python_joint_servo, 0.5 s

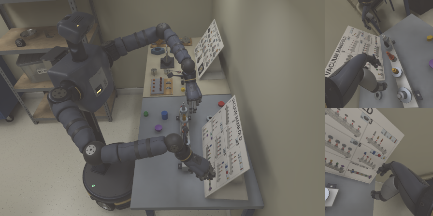R joints 77 34 -68 63 58 -64 26, 738 -263 153, 0 0 -100, 100 3 0, 58, tips 15 11 124, 24 83 125, 6 84 125, -10 40 66, -21 39 60. L joints 105 38 -111 91 110 -41 -14, 591 102 170, 1 0 -100, -53 85 0, 58, tips 15 -10 125, 24 -83 125, 6 -83 126, -10 -40 66, -21 -39 59. Torso joints 713. Base. Camera 833 -791 1062, -30 65 -69, 93 35 -7
right.servo_j([1.348, 0.599, -1.182, 1.098, 1.016, -1.120, 0.456])
right.gripper.move(0.058)
right.move_thumb(0.015, 0.011, 0.124)
right.move_index(0.024, 0.083, 0.125)
right.move_middle(0.006, 0.084, 0.125)
right.move_ring(-0.010, 0.040, 0.066)
right.move_little(-0.021, 0.039, 0.060)
left.servo_j([1.827, 0.670, -1.945, 1.581, 1.920, -0.721, -0.242])
left.gripper.move(0.058)
left.move_thumb(0.015, -0.010, 0.125)
left.move_index(0.024, -0.083, 0.125)
left.move_middle(0.006, -0.083, 0.126)
left.move_ring(-0.010, -0.040, 0.066)
left.move_little(-0.021, -0.039, 0.059)
torso.move(0.713)
base.move(0.000, 0.000, 0.000)

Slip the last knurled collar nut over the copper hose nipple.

right.servo_j([1.350, 0.597, -1.182, 1.096, 1.016, -1.122, 0.455])
right.move_index(0.024, 0.084, 0.125)
right.move_ring(-0.010, 0.040, 0.065)
left.servo_j([1.739, 0.644, -1.962, 1.268, 1.971, -0.707, -0.293])
left.move_little(-0.022, -0.039, 0.059)
torso.move(0.712)
